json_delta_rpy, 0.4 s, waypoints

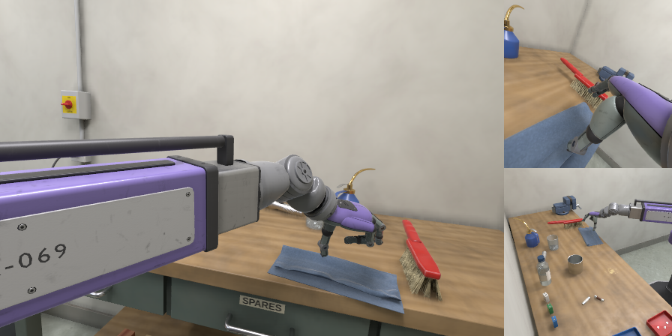R 609 -431 82, 35 -19 -92, 29 -91 30, 93, tips 15 -10 122, 24 104 119, 6 105 123, -9 31 79, -18 32 71. Camera 70 -331 310, 96 22 -16, 23 -97 7

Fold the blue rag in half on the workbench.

{"arm": {"position": {"x": 14.3, "y": 13.9, "z": -15.8}, "rotation": {"roll": 6.7, "pitch": 8.1, "yaw": -13.4}, "grip": 0.99, "thumb": {"thumb_x": 0.0, "thumb_y": 0.1, "thumb_z": 0.0}, "index": {"index_x": 0.0, "index_y": 0.1, "index_z": -0.1}, "middle": {"middle_x": 0.0, "middle_y": 0.2, "middle_z": 0.0}, "ring": {"ring_x": -0.1, "ring_y": -0.9, "ring_z": -1.0}, "little": {"little_x": 0.6, "little_y": -0.1, "little_z": -0.3}}}
